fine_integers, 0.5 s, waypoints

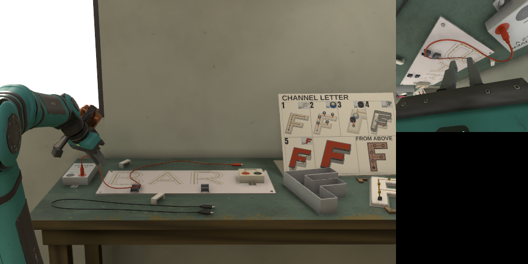R 498 -81 89, 45 -37 -82, 64 77 0, 22. Camera -915 -343 533, 97 -3 -24, -3 -100 0
49831,-8068,8885,8621,23978,-2751,2153

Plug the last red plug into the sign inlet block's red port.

50493,-21672,9167,2098,28097,-404,2153
